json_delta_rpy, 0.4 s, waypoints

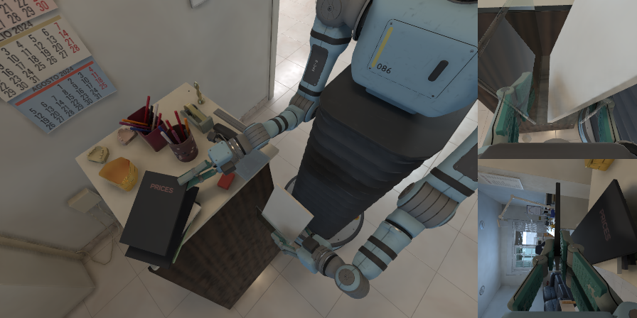R 571 -268 1104, 95 -27 -16, -18 -7 -98, 7. L 440 -1 907, -7 -82 -56, -100 8 1, 70. Camera 624 60 1661, -31 -41 -86, -71 70 -8

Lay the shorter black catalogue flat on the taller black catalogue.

{"right": {"position": {"x": -0.5, "y": -1.1, "z": -56.8}, "rotation": {"roll": 0.0, "pitch": -0.7, "yaw": 0.0}, "grip": 0.00}, "left": {"position": {"x": -0.4, "y": 0.2, "z": 0.8}, "rotation": {"roll": -0.2, "pitch": 0.0, "yaw": 0.0}, "grip": 0.50}}
